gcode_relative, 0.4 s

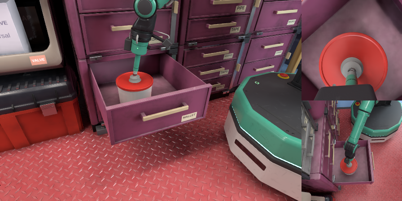R 605 -309 80, 15 -9 -98, -58 -82 -1, 40. Camera 796 279 440, -33 -75 -57, -92 40 2

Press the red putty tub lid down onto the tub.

G91 G1 X8.9 Y-4.5 Z25.6
